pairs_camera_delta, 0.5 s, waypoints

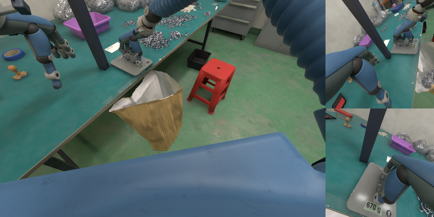R -192 -293 815, -9 66 75, -80 -50 35, 14, tips 30 46 176, 32 104 178, 11 70 120, -19 65 106. L -385 -163 505, 0 59 81, 18 79 -58, 154, tips 26 17 196, 37 -167 198, 7 -168 200, -22 -169 194. Camera 1256, 0 -59 -81

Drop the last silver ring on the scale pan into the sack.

R: position x=+0 y=+3 z=+3 rotation rx=-0.1 ry=+0.1 rz=-0.1 grip=-9 thumb thumb_x=+0 thumb_y=+4 thumb_z=+0 index index_x=+0 index_y=-8 index_z=+1 middle middle_x=+0 middle_y=+0 middle_z=+0 ring ring_x=+0 ring_y=+0 ring_z=+0 | L: position x=+0 y=+0 z=+0 rotation rx=+0.0 ry=+0.0 rz=+0.0
